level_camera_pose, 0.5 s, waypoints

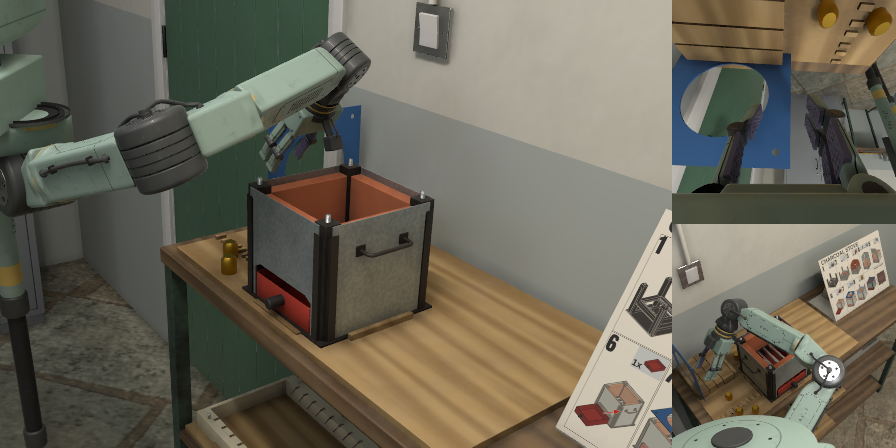R -74 429 1334, -38 78 49, -77 3 -63, 56. Base. Camera 600, 1 39 92, 100 -4 0
R482607583462578549423503437056 B500500500

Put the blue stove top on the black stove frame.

R477621594462578551420500440056
